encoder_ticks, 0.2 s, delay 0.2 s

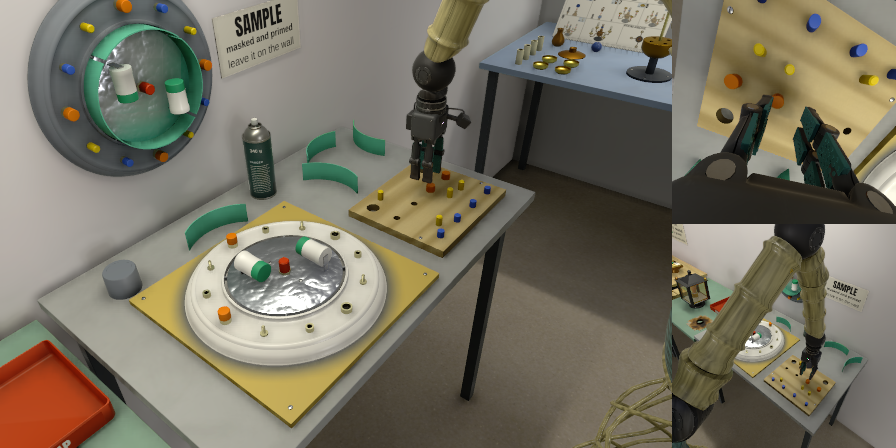R joints 149 27 -32 121 -8 -20 -8, 489 -580 64, 0 1 -100, 43 90 1, 39. Torso joints 630. Base. Camera 577 494 691, 9 -80 -59, -100 -9 -3
3747,2350,1678,3426,1959,1821,1958,39,630,0,0,2048

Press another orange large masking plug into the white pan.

3733,2366,1669,3429,1951,1844,1950,39,630,0,0,2048
